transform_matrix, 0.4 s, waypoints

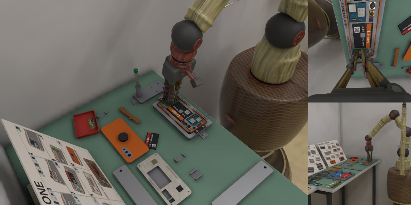R 467 -56 889, 2 -22 -97, 99 12 0, 12. Base. Camera 843 512 1567, -33 -61 -72, -86 51 -4
matrix: -0.117 0.993 0.022 0.467 0.968 0.119 -0.223 -0.056 -0.224 -0.004 -0.975 0.889; gripper: 0.012
base: 0.000 0.000 0.000

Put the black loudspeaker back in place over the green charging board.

matrix: -0.118 0.993 0.021 0.467 0.968 0.120 -0.222 -0.057 -0.223 -0.006 -0.975 0.897
base: 0.000 -0.001 0.000
